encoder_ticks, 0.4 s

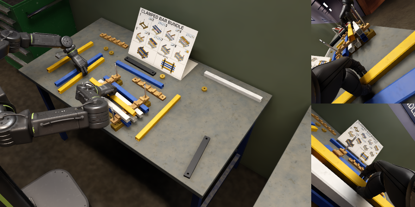R joints 83 25 -114 103 15 -67 105, 566 -36 100, 32 2 -95, 95 8 32, 19, tips 12 24 104, 20 56 105, 5 56 106, -8 36 47, -18 35 43. L joints 70 46 -97 56 132 -56 -88, 565 296 26, 0 1 -100, -23 97 1, 27, tips 13 -19 104, 20 -59 105, 5 -59 106, -9 -34 55, -18 -33 49. Torso joints 756. Base. Camera 112 -990 1190, 41 52 -75, 77 -64 -2
2988,2333,747,3224,2216,1281,3239,19,12,24,104,20,56,105,5,56,106,-8,36,47,-18,35,43,2840,2571,947,2682,3545,1415,1047,27,13,-19,104,20,-59,105,5,-59,106,-9,-34,55,-18,-33,49,756,0,0,2048

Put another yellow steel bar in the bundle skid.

3033,2310,761,3142,2474,1365,3097,5,14,41,99,19,46,102,4,45,101,-8,36,47,-18,35,43,2845,2570,935,2679,3556,1419,1041,6,15,-39,99,19,-50,103,5,-50,103,-9,-34,53,-17,-33,47,756,0,0,2048
